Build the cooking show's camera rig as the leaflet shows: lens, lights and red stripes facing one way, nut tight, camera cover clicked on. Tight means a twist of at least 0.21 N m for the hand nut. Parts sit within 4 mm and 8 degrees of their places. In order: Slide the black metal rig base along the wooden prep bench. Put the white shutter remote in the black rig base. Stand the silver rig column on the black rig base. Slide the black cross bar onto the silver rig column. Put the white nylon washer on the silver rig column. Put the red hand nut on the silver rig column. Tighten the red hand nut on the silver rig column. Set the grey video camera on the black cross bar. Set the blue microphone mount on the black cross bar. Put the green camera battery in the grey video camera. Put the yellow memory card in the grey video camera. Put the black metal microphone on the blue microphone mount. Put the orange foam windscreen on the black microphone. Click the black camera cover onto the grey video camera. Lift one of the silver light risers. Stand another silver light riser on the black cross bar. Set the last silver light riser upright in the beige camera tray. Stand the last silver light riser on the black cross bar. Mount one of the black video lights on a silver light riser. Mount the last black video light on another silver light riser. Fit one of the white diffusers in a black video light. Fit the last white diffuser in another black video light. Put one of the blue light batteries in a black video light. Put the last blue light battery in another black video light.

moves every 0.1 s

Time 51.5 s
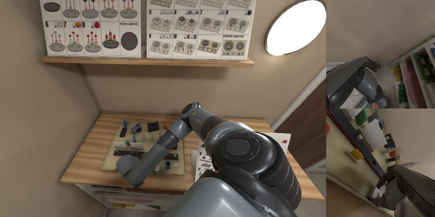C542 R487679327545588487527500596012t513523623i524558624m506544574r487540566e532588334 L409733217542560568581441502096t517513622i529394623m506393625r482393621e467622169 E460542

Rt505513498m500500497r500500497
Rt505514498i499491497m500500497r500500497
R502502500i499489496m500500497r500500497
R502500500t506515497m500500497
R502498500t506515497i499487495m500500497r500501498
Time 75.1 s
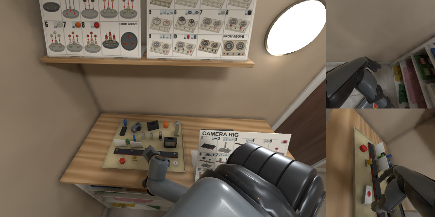C542 R487671332523593529434493574037t517510623i527582625m506544575r487541567e570622257 L409733217542560568581441503096t517513622i529394623m506393625r482393621e466622169 E460542

R505502497500501500500
hold
hold
R500500500
hold
hold
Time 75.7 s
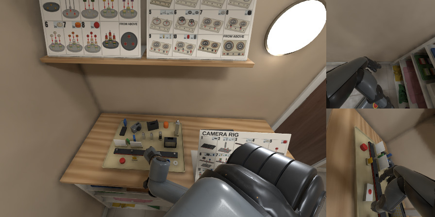C542 R488671331524593529434493575037t517510623i527582625m506544575r487541567e571621256 L409733217542560568581441503096t517513622i529394623m506393625r482393621e466622169 E460542

hold
Re506498511
R499500499e515495532
Re520491547
R500501500e518487551
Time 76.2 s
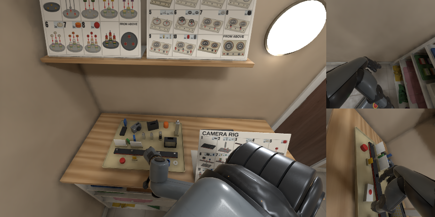C542 R488671331524592530434493575037t517510623i527582625m506544575r487541567e576619268 L409733217542560568581441502096t517513622i529394623m506393625r482393621e466622169 E460542

Re513484551
R500500499499500500500e509482550
Re505480549
R500500499e501479548
R500501500e497478545
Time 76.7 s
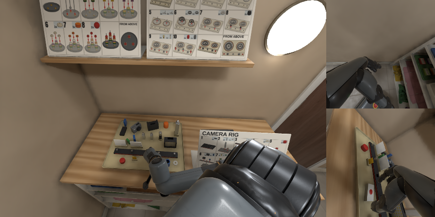C542 R488671331524592530434492575037t517510623i527582625m506544575r487541567e581609295 L409733217542560568581441503096t517513622i529394623m506393625r482393621e466622169 E460542

R500501500e493477542
Re491476540
R500500499e488476537
Re486476534
R500500499499499499500e484476531
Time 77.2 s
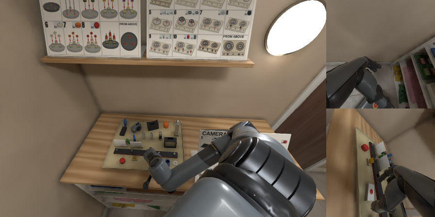C542 R488672331523592530434492575037t517510623i527582625m506544575r487541567e575596316 L409733217542560568581441503096t517513622i529394623m506393625r482393621e466622169 E460542

Re482477529
Re481477526
Re479477524
R500500500e478477522
Re477478520
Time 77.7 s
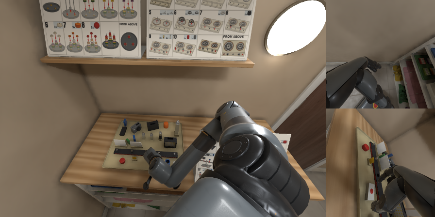C542 R488672331523592530434492575037t517510623i527582625m506544575r487541567e565584330 L409733217542560568581441503096t517513622i529394623m506393625r482393621e466622169 E460542

R500500499e475478519
Re473478517
Re472478515
R500500500e470478513
R501500500e471478511
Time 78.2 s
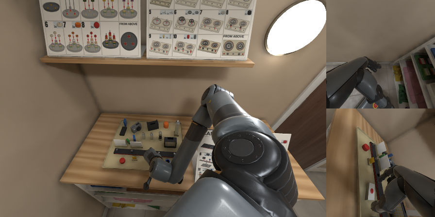C542 R488671331523593530434492575037t517510623i527582625m506544575r487541567e550571339 L409733217542560568581441503096t517513622i529394623m506393625r482393621e466622169 E460542

Re481486506
R500500500
hold
hold
R498500503500503499500t500502500i500498500
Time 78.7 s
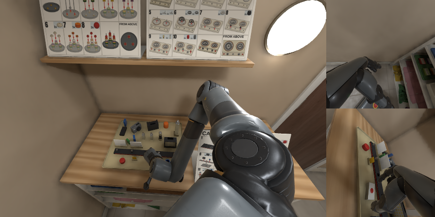C542 R488672331524593529434493575037t517510623i527582625m506544575r487541567e545568340 L409733217542560568581441503096t517513622i529394623m506393625r482393621e466622169 E460542

R495500507500506499500t500507500i500495500
R492500511500509500500t500509500
R489500514500512500500t500504500i500495500
R487500517500515500500t500502500i500495500
R486500519500517500500t500502500
